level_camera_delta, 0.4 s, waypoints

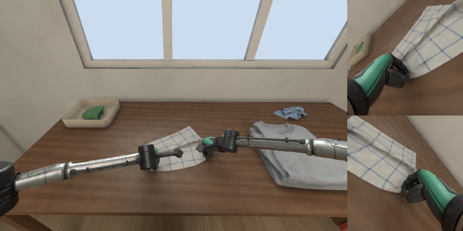R 157 554 431, 1 100 -3, -24 3 97, 2, tips 16 43 121, 21 58 124, 4 61 124, -12 60 122, -28 62 109. L -83 554 374, 0 100 -3, 18 -3 -98, 2, tips 16 -40 122, 21 -56 124, 4 -59 124, -13 -56 122, -28 -59 109. Base. Head 0 32. Camera 1368, 0 59 81, 100 0 0

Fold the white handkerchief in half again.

R500502499500500500498t500501501i500498500m500499500r500499500l500498500 L500502500500500500501t500502501i500500501m500501501r500502500l501502500 B500500500
